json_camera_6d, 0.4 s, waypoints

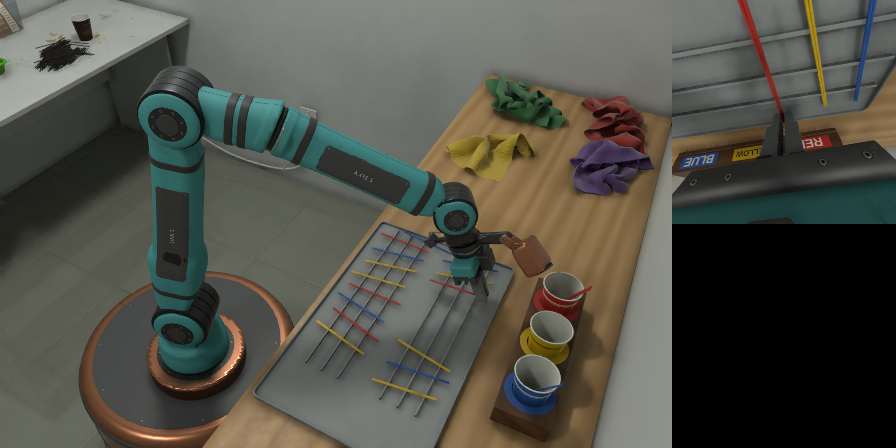R 310 148 1238, 37 79 48, 42 -61 68, 5. Camera 977, 0 -74 -67
{"arm": {"position": [0.310, 0.148, 1.238], "rotation": [-0.830, 0.047, 0.556, 0.418, -0.606, 0.676], "gripper": 0.005}}

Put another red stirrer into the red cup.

{"arm": {"position": [0.335, 0.094, 1.182], "rotation": [-0.700, 0.228, 0.677, 0.450, -0.595, 0.666], "gripper": 0.007}}
